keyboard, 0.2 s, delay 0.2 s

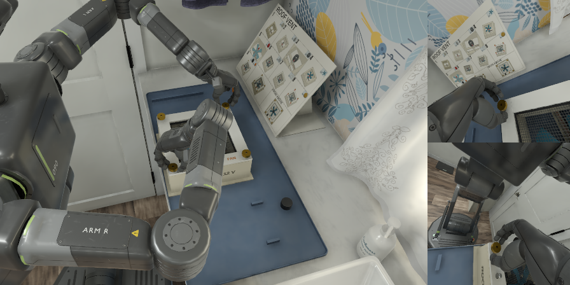R -97 710 566, 0 100 0, -95 0 31, 29, tips 15 25 124, 24 69 125, 6 69 126, -10 41 66, -22 39 60. L 50 707 824, 0 100 -1, -86 0 -50, 30, tips 15 -24 125, 24 -69 126, 6 -69 125, -10 -40 66, -21 -39 59. Base. Camera 822, 1 74 68, 100 -2 0

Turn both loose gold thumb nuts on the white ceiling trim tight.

L> a1 s1 q1
